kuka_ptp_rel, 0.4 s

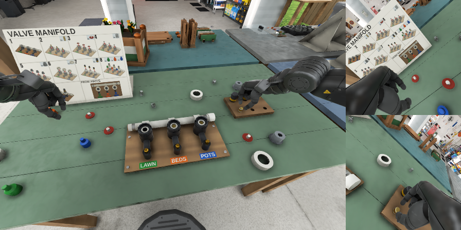R joints 123 74 -116 111 -102 54 -149, 506 -339 58, 0 0 -100, 98 19 0, 8, tips 15 30 124, 15 64 126, 7 43 74, -10 40 66, -21 39 60. L joints 104 75 -79 122 73 -78 48, 462 313 124, 0 0 -100, -100 0 0, 11, tips 15 -28 124, 15 -65 125, 6 -44 75, -10 -40 66, -21 -39 60. Torso joints 207. Base. Head -6 41. Camera 139 -9 439, 66 -7 -75, -10 -100 1

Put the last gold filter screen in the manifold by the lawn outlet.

R: PTP_REL {A1 -1.68, A2 0.43, A3 -0.40, A4 0.10, A5 -1.25, A6 -2.44, A7 0.02}
R: GRIP(13.1)
R: SET_thumb({thumb_x 0.1, thumb_y -4.1, thumb_z 0.1})
R: SET_index({index_x 0.8, index_y 2.9, index_z -0.9})
L: GRIP(12.0)
